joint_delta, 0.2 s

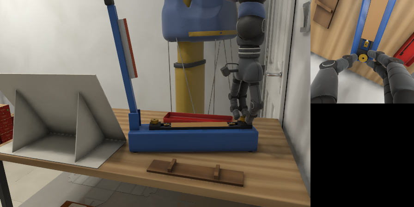R joints -2 88 -19 87 -69 -1 -47, 499 -859 110, 0 0 -100, -69 72 0, 26, tips 0 -25 176, 15 24 178, -15 23 178. Torso joints 907. Base. Camera 694 -1597 356, -57 78 -27, 81 58 -4

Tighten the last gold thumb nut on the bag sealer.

R515498488500497498265499t500500500i500500500 B500500500
